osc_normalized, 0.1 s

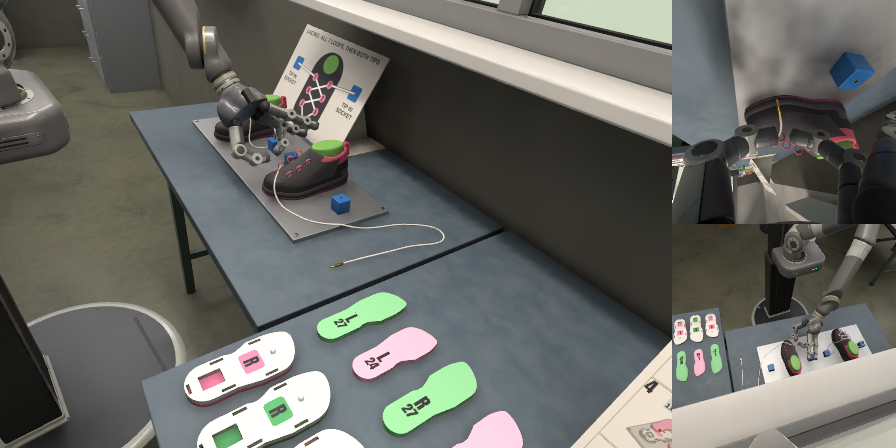R 534 -185 83, 25 -62 -74, 97 12 22, 13, tips 0 -19 158, 30 125 157, 0 17 160, -30 125 157. Base. Camera 50 -923 532, 56 59 -58, 76 -64 9

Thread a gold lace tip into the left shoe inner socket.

[0.003, 0.025, -0.031, -0.032, 0.046, -0.056, 0.83, 0.000, 0.000, 0.000, 0.000, 0.000, 0.000, 0.000, 0.000, 0.000, 0.000, 0.000, 0.000, 0.000, 0.000, 0.000]
